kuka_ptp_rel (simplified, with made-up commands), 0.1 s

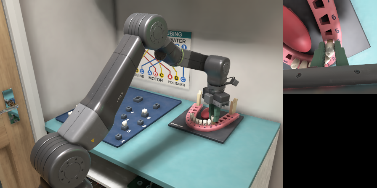R joints 10 55 55 0 70 18, 686 -173 62, 0 0 -100, -47 -88 0, 18. Torso joints 453. Base. Camera -256 -512 595, 73 55 -40, 59 -81 -4

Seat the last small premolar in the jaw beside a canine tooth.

PTP_REL {A1 0.00, A2 0.26, A3 0.22, A4 0.00, A5 -0.48, A6 0.00}
GRIP(0.0)
